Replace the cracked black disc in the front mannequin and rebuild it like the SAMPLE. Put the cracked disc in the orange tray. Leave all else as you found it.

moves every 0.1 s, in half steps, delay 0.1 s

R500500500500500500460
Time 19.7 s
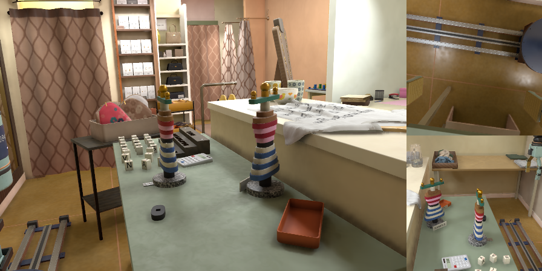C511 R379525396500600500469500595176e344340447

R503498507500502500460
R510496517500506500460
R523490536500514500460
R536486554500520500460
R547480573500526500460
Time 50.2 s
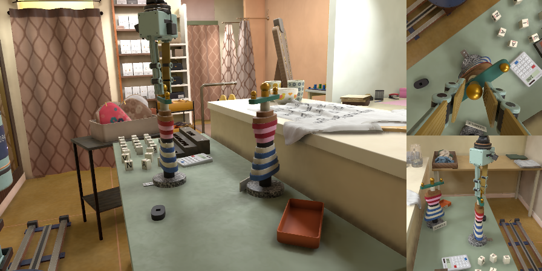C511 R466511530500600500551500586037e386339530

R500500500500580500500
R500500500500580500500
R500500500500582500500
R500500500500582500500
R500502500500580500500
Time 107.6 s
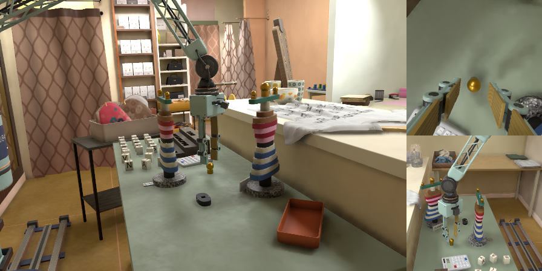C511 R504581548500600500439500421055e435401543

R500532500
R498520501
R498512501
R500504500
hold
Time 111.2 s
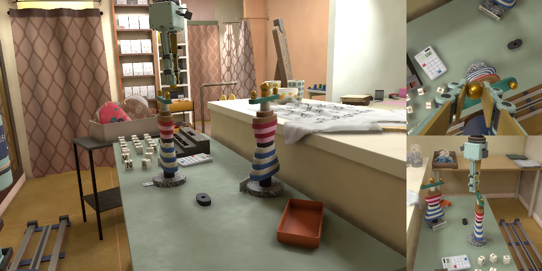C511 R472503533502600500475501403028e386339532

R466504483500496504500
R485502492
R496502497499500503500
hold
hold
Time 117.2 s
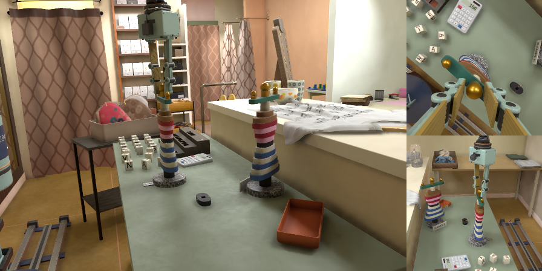C511 R466510530500600500578500438037e386339530

R501498502500466500500
R501496502500436500500
R501496502500422500500
R500498500500420500500
R500500500500420500500
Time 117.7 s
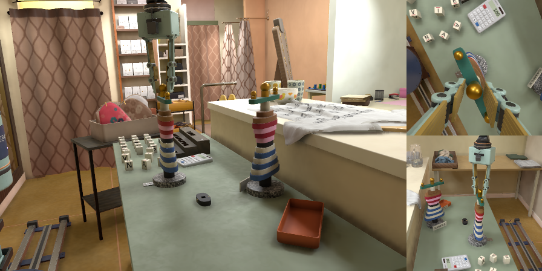C511 R466510530500600500598500481037e386338530

R500502500500420500500
R500502500500420500500
R500500500500420500500
R500500500500420500500
R500500500500418500500
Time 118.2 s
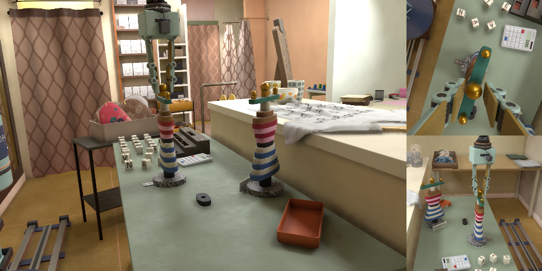C511 R466510530500600500584500554037e386338530

R500502500500418500500
R500500500500420500500
R500500500500420500500
R500500500500420500500
R500500500500420500500
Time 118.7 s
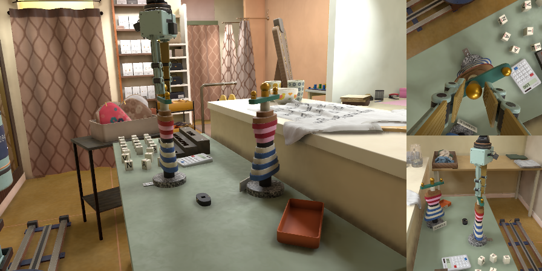C511 R466510530500600500523500597037e386339530

R500500500500420500500
R500500500500420500500
R500500500500420500500
R500500500500420500500
R500502500500420500500
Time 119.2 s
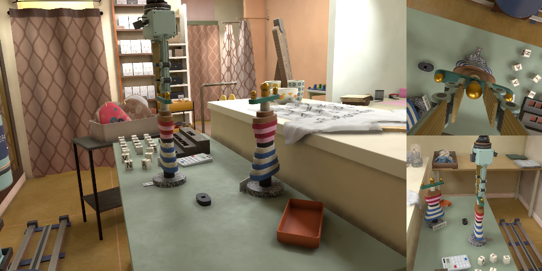C511 R466510530500600500450500587037e386339530

R500502500500420500500
R500500500500418500500
R500500500500420500500
R500500500500420500500
R500500500500420500500
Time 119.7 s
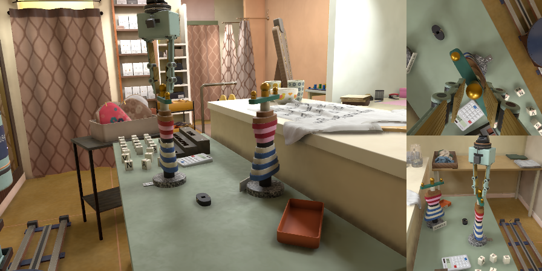C511 R466510530500600500404500528037e386339530

R500500500500420500500
R500500500499420498500
R500502500500420500500
R498500501500420500500
R500500500500418500500
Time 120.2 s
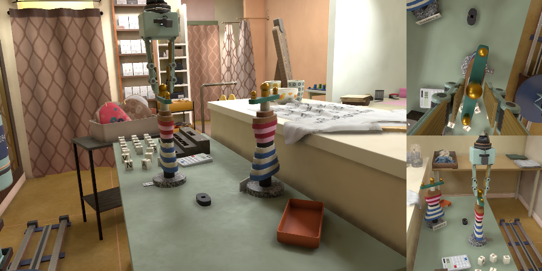C511 R466510530500600500411500454037e386339530

R500500500500420500500
R502500499500420500500
R502502499500420500500
R500500500500430500500
R500500500500460500500
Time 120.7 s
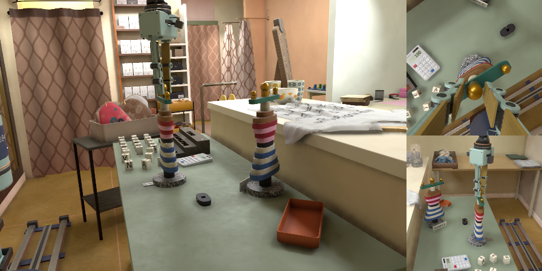C511 R466511530500600500467500406037e386339530

hold
hold
R500500500500502500483
hold
hold
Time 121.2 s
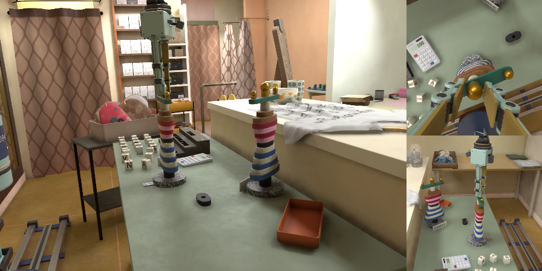C511 R466511530500600500477500403037e386339530

hold
hold
hold
R500500500500510500500
R500500500500540500490
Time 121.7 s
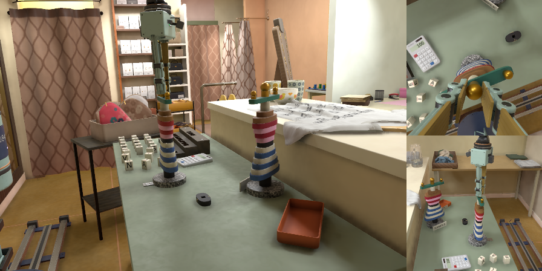C511 R466511530500600500476500403028e386339530

R500500500500568500500
R500500500500578500500
R500500500500580500500
R500500500500582500500
R500500500500582500500
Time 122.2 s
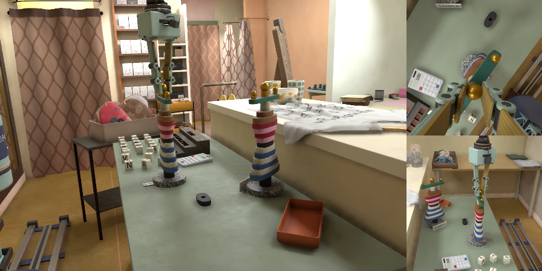C511 R466511530500600500422500437028e386339530

R500500500500580500500
R500500500500580500500
R500500500500580500500
R500500500500580500500
R500500500500580500500
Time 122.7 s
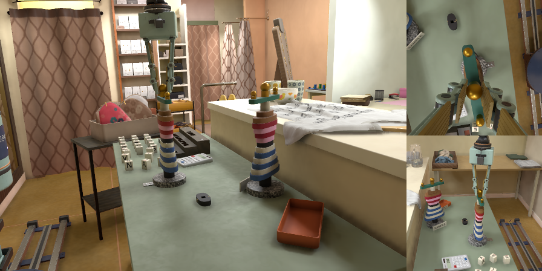C511 R466511530500600500400500508028e386339530

R500500500500582500500
R500500500500580500500
R500500500500580500500
R500500500500580500500
R500500500500582500500
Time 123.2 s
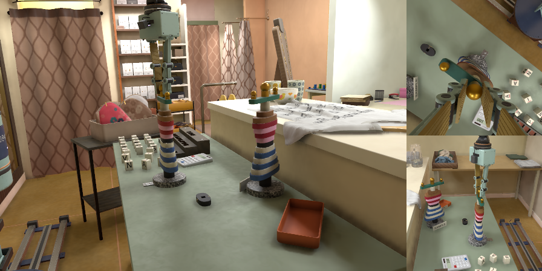C511 R466511530500600500433500574028e386339530

R500500500500582500500
R500500500500580500500
R500500500500580500500
R500500500500580500500
R500500500500580500500
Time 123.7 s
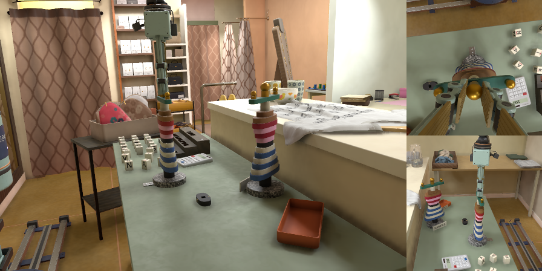C511 R466511530500600500503500600028e386339530

R500500500500580500500
R500500500500580500500
R500500500500582500500
R500500500500580500500
R500500500500580500500
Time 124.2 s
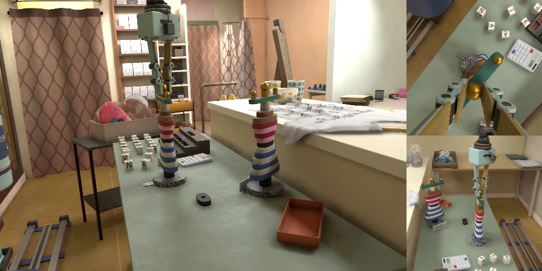C511 R466511530500600500572500570028e386339530

R500500500500580500500
R500500500500580500500
R500500500500582500500
R500500500500582500500
R500500500500580500500
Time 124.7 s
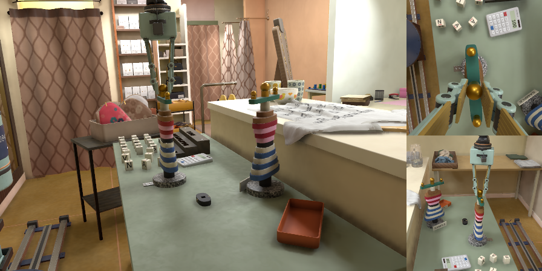C511 R466511530500600500600500501028e386339530

R500500500500580500500
R500500500500580500500
R500500500500564500500
R500500500500534500500
hold
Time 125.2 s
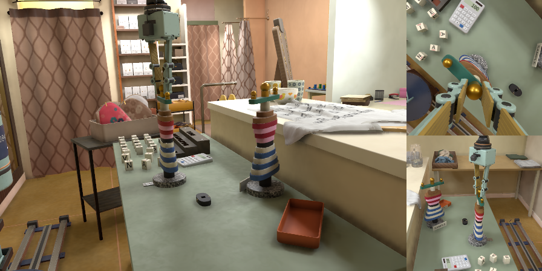C511 R466511530500600500579500439028e386339530

hold
R500500500500498500510
R500500500500498500509
R500500500500500500500
hold
R500500500500496500500
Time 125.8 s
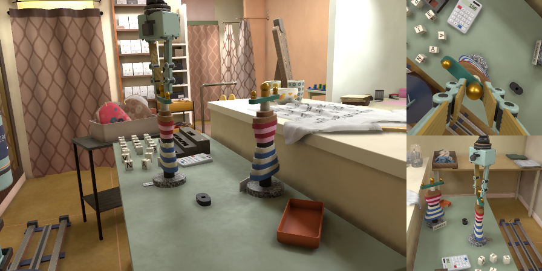C511 R466511530500600500578500438037e386339530

R500500500500468500500
R500500500500438500500
R500500500500424500500
R500500500500420500500
R500500500500418500500
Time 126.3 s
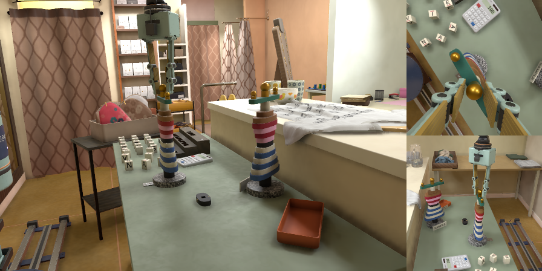C511 R466511530500600500596500472037e386339530

R500500500500418500500
R500500500500420500500
R500500500500420500500
R500500500500420500500
R500500500500420500500
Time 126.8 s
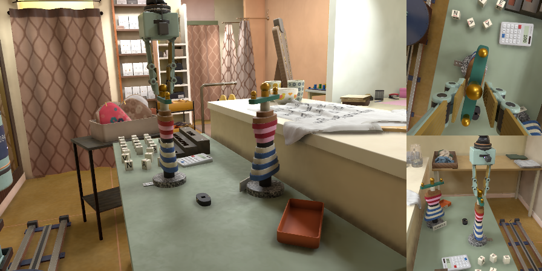C511 R466511530500600500589500546037e386339530

R500500500500420500500
R500500500500420500500
R500500500500418500500
R500500500500418500500
R500500500498420501500
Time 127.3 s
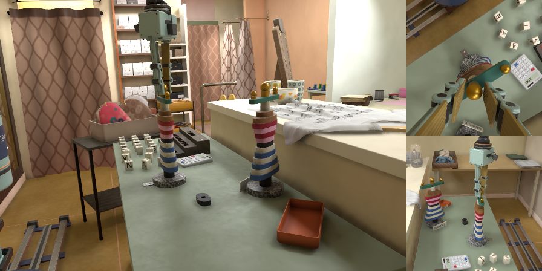C511 R466511530500600500532500595037e386339530

R500500500498420501500
R501500502500420500500
R500500500500420500500
R500500500500420500500
R500500500500420500500
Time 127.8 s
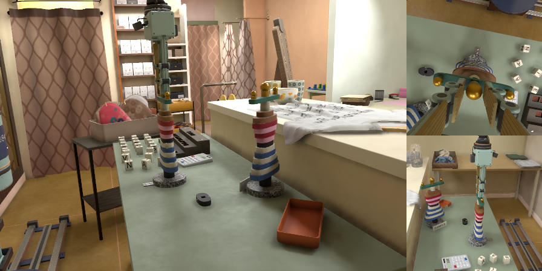C511 R466511530500600500458500591037e387339530

R500500500500420500500
R500500500500420500500
R500500500500420500500
R500500500500420500500
R500500500500420500500
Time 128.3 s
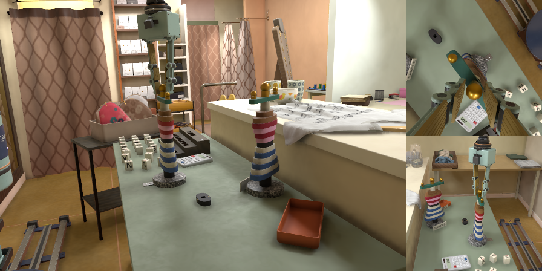C511 R466511530500600500407500537037e386339530

R500500500500420500500
R500500500500420500500
R500500500500420500500
R500500500500420500500
R500500500500420500500
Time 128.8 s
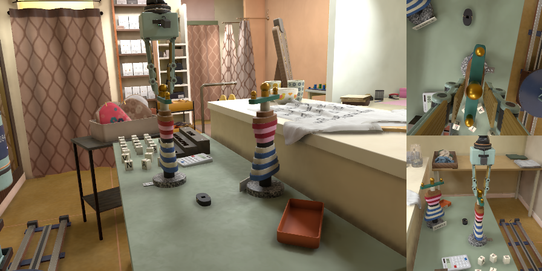C511 R466511530500600500407500462037e386339530

R500500500500420500500
R500500500500418500500
R500500500500418500500
R500498500500428500500
R500500500500458500500
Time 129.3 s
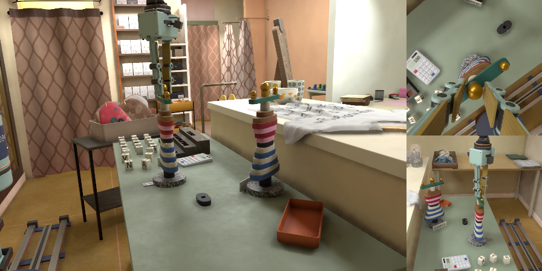C511 R466511530500600500459500409037e386339530

R500500500500486500500
hold
R500500500500502500483
hold
hold
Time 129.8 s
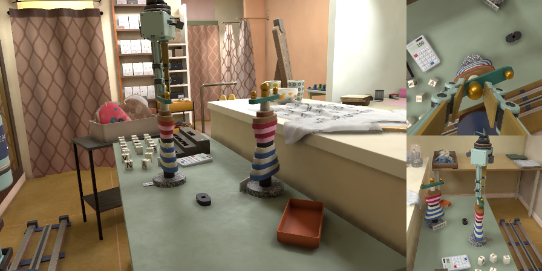C511 R466511530500600500477500403037e386339530

hold
hold
hold
R500500500500508500500
R500500500500536500500
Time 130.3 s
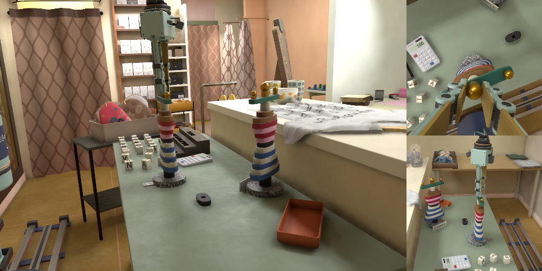C511 R466511530500600500477500403028e386339530

R500500500500566500500
R500500500500578500500
R500500500500580500500
R500500500500580500500
R500500500500580500500
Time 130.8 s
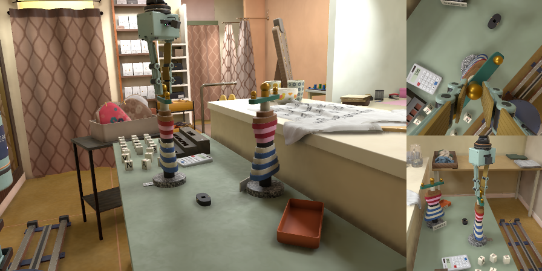C511 R466511530500600500428500430028e386339530

R500500500500580500500
R500500500500582500500
R500500500500580500500
R500500500500580500500
R500500500500580500500
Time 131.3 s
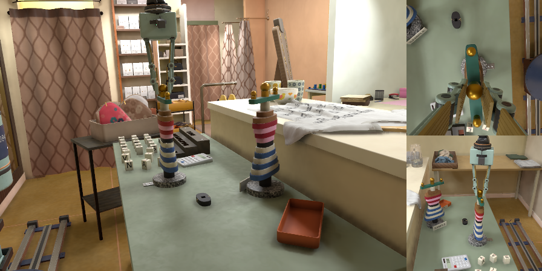C511 R466511530500600500400500499028e387339530

R500500500500580500500
R500500500500580500500
R500500500500580500500
R500500500499580498500
R500500500499582498500
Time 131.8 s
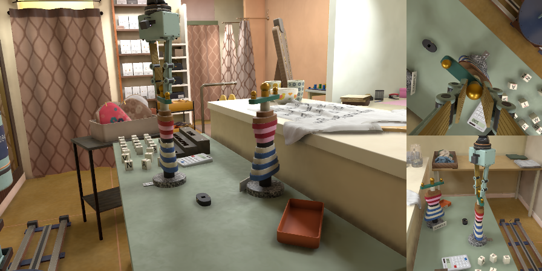C511 R466511530500600500427500568028e387339530

R500500500500582500500
R500500500500580500500
R500500500499580498500
R498500501500580500500
R498500501500580500500
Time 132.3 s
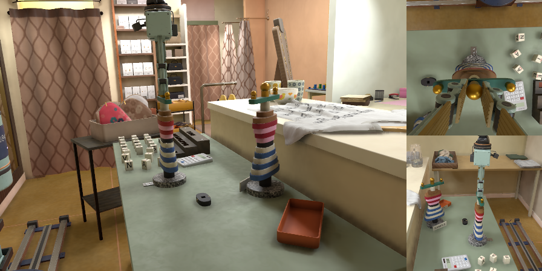C511 R466511530500600500494500600028e387339530

R500500500500580500500
R500500500500580500500
R500500500500580500500
R498500501500582500500
R498500501500580500500
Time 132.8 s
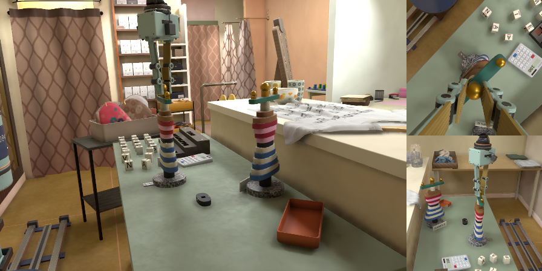C511 R466511530500600500565500576028e386339530

R498500501500580500500
R500500500500580500500
R500500500500580500500
R500500500500580500500
R500500500500580500500
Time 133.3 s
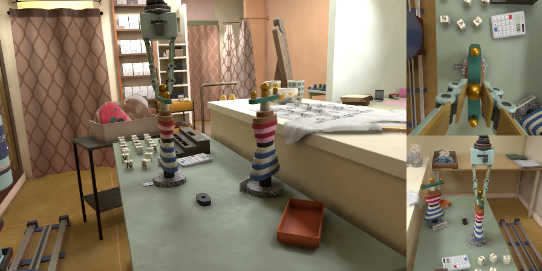C511 R466511530500600500599500511028e386339530

R500500500500582500500
R501500502500580500500
R501500502500568500500
R500500500500536500500
R500500500500510500500
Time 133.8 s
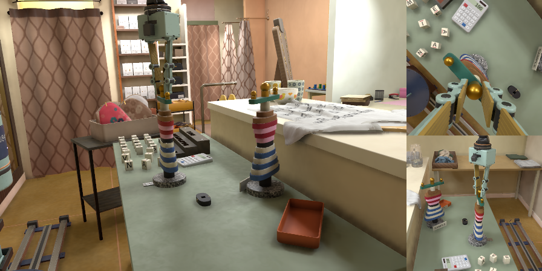C511 R466511530500600500581500442028e387339530

hold
hold
R500500500500500500510
R500500500500500500509
hold
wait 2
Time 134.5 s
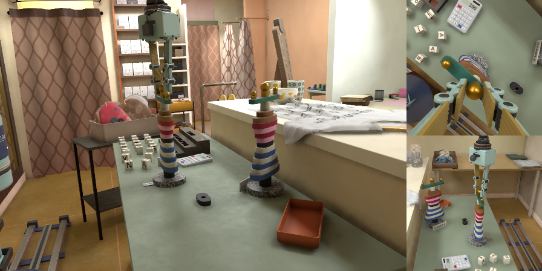C511 R466511530500600500579500438037e387339530

hold
R500500500500488500500
R500500500500456500500
R500500500500430500500
R500500500500420500500
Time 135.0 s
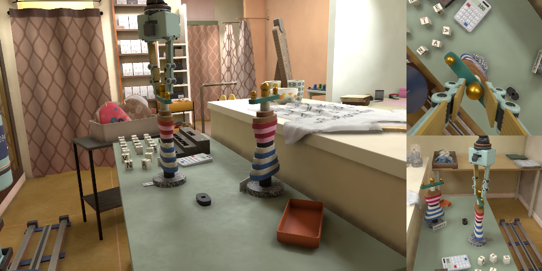C511 R466511530500600500590500456037e387339530

R500500500500420500500
R500500500500420500500
R500500500500418500500
R500500500500418500500
R500500500500420500500
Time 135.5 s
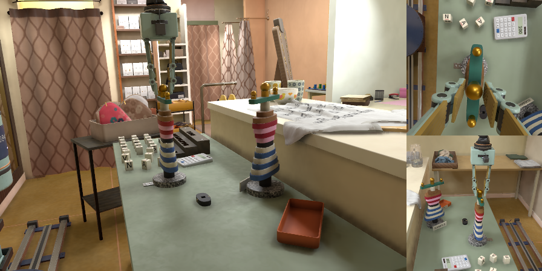C511 R466511530500600500595500531037e386339530

R500500500500420500500
R500500500500420500500
R500500500500420500500
R500500500500420500500
R500500500500420500500
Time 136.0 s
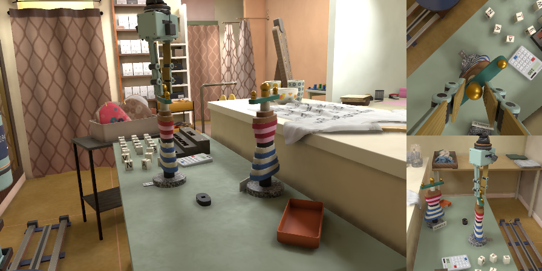C511 R466511530500600500548500588037e386339530

R500500500500420500500
R500500500498420501500
R500500500498420501500
R501500502500420500500
R500498500500418500500
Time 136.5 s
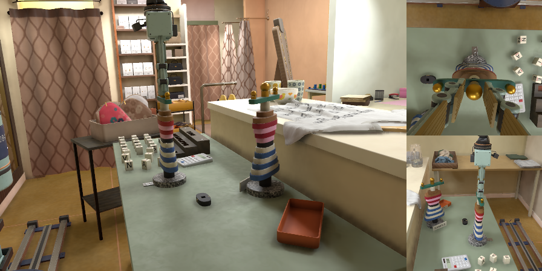C511 R466511530500600500474500597037e386339530

R500500500500420500500
R500500500500420500500
R500500500500420500500
R500500500500420500500
R500500500500420500500
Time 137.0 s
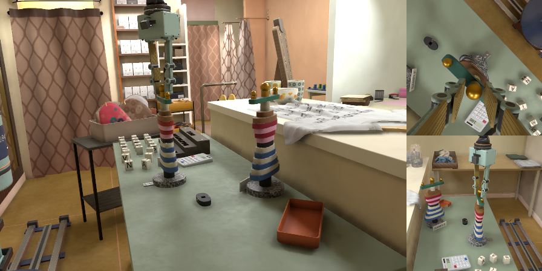C511 R466511530500600500414500552037e386339530

R500500500500420500500
R500500500500420500500
R500500500500420500500
R500500500500420500500
R500500500500420500500
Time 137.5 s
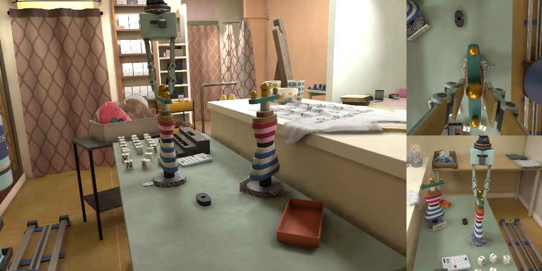C511 R466511530500600500402500478037e386339530

R500500500500420500500
R500500500500420500500
R500500500500420500500
R500500500500420500500
R500500500500420500500
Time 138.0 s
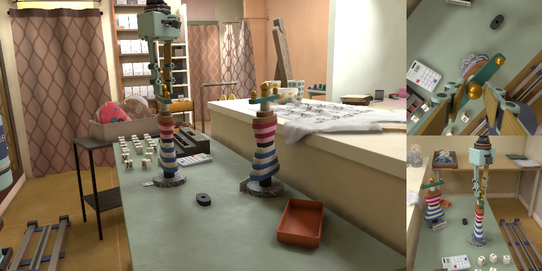C511 R466511530500600500444500417037e387339530

R500500500500438500500
R500500500500470500500
R500500500500492500500
hold
R500500500500502500483
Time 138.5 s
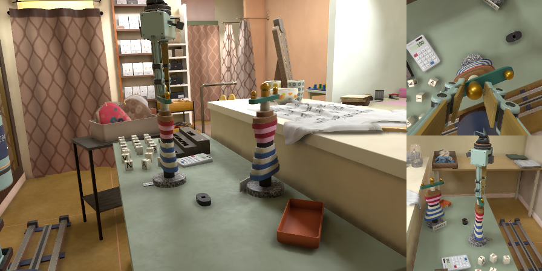C511 R466511530500600500478500402037e387339530

hold
hold
hold
hold
hold
R500498500500518500500
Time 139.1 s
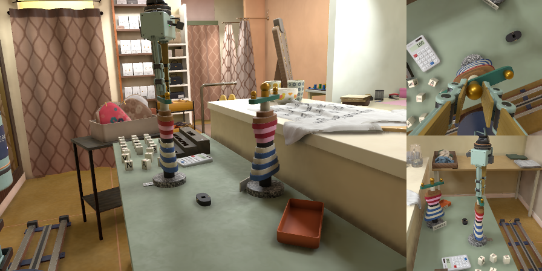C511 R466511530500600500477500403028e387339530

R500498500500550500500
R500498500500572500500
R500498500500580500500
R500498500500582500500
R500498500500580500500
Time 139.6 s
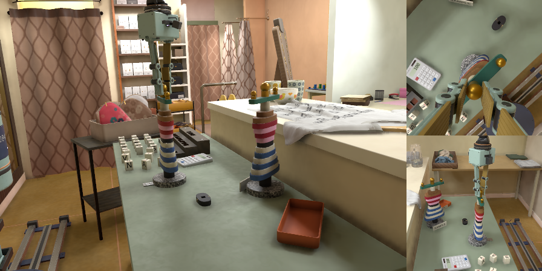C511 R466511530500600500435500424028e387339530

R500498500500580500500
R500498500500580500500
R500498500500580500500
R500498500500582500500
R500498500500582500500
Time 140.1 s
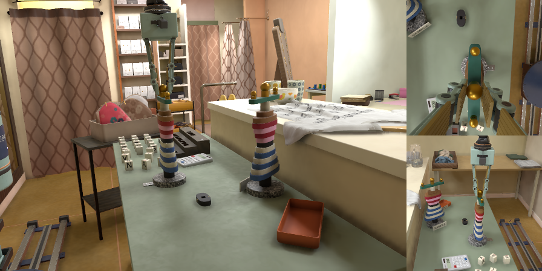C511 R466511530500600500401500489028e387339530

R500498500500580500500
R500498500500580500500
R500498500500580500500
R500498500500580500500
R500498500500580500500
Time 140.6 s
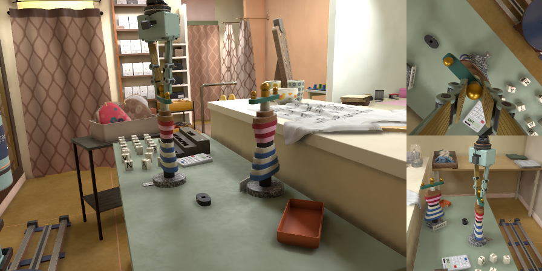C511 R466511530500600500421500561028e387339530

R500498500500580500500
R500498500500582500500
R500498500500582500500
R498498501500580500500
R498498501500580500500
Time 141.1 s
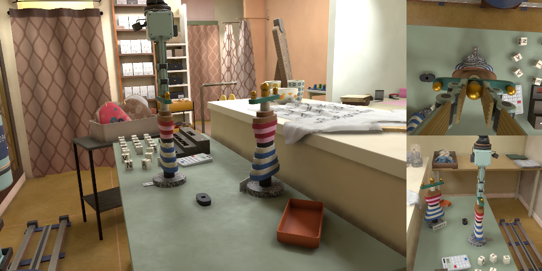C511 R466511530500600500486500599028e387339530

R498498501500580500500
R500498500500580500500
R498498501500580500500
R498498501500582500500
R498498501500580500500
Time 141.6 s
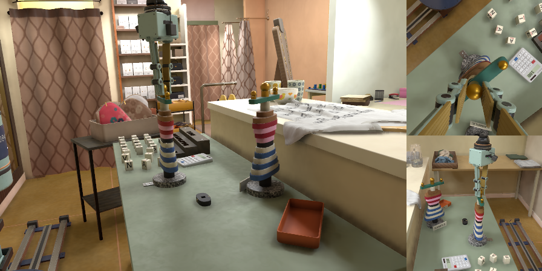C511 R466511530500600500557500582028e387339530

R498498501500580500500
R498498501500580500500
R500498500500580500500
R500498500500582500500
R500498500500582500500
